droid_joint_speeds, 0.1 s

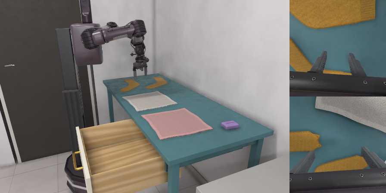R joints 102 3 -111 94 -67 7 55, 429 54 948, 4 3 -100, -81 -58 -5, 110. L joints 108 59 -125 94 -68 10 126, 490 350 938, 0 -5 -100, -3 100 -5, 50. Torso joints 776. Base. Camera 138 -1583 1383, 18 92 -35, 98 -20 -3

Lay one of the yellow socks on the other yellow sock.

[0.00, -0.01, 0.00, 0.00, 0.00, 0.00, 0.01, 0.00, 0.00, 0.01, 0.00, 0.01, 0.00, 0.00, 0.00, 0.54, 0.000, 0.084, 0.145, -0.05]
